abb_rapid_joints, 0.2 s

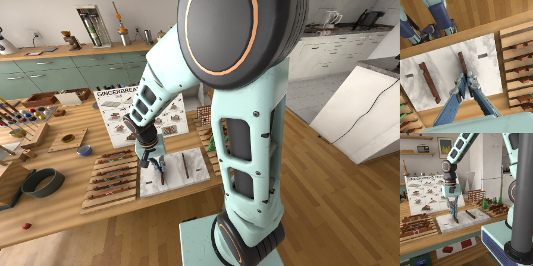R joints -17 15 22 124 -8 43 41, 332 225 850, 0 -1 -100, -6 100 -1, 7. Torso joints 250. Base. Camera -1 118 1387, 68 -15 -72, -21 -98 0
MoveAbsJ [-16.7,14.6,22.4,124.1,-8.4,43.0,41.4], vmax, fine, tool0;
g_MoveTo 6.7;
Set_torso [249.7];
Set_base [0.0,0.0,0.0];

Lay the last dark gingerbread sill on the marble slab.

MoveAbsJ [-16.9,15.2,22.2,124.4,-8.9,42.1,41.8], vmax, fine, tool0;
g_MoveTo 0.0;
Set_base [-0.1,0.2,0.0];
